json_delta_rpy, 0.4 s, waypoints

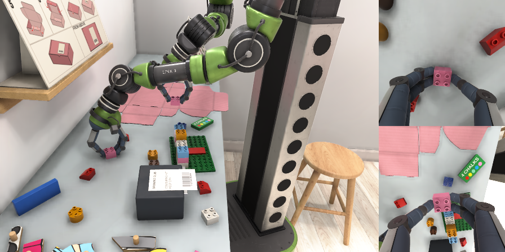R 288 -43 886, 1 0 -100, -96 29 -1, 27, tips 0 -22 145, 12 22 146, -12 22 146. L 524 40 770, 0 0 -100, 99 16 0, 28, tips 0 24 145, 12 -22 146, -12 -22 147. Base. Camera 534 789 1281, -29 -81 -50, -95 32 3

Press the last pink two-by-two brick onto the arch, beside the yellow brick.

{"right": {"position": {"x": -6.9, "y": 48.6, "z": 4.5}, "rotation": {"roll": 0.4, "pitch": 0.1, "yaw": 11.0}, "grip": 0.09, "thumb": {"thumb_x": 0.0, "thumb_y": 7.2, "thumb_z": -2.1}, "index": {"index_x": 0.0, "index_y": -6.0, "index_z": -1.8}, "middle": {"middle_x": 0.0, "middle_y": -6.0, "middle_z": -1.8}}, "left": {"position": {"x": -0.2, "y": 0.0, "z": 0.2}, "grip": 0.10, "thumb": {"thumb_x": 0.0, "thumb_y": -8.0, "thumb_z": -2.0}, "index": {"index_x": 0.0, "index_y": 6.0, "index_z": -1.0}, "middle": {"middle_x": 0.0, "middle_y": 6.0, "middle_z": -1.0}}}
